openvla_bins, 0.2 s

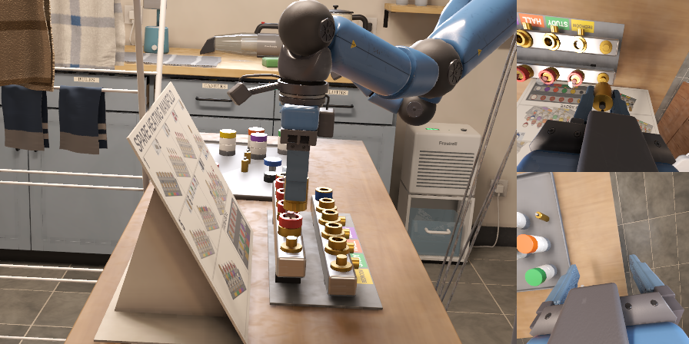R 72 -173 2094, -39 89 25, 2 -26 96, 94. L 54 22 1115, -5 96 26, -9 26 -96, 33. Base. Camera 1338, 5 -96 -27

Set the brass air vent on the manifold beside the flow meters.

128 128 128 128 128 128 255 127 137 132 128 128 128 0 128 128 128
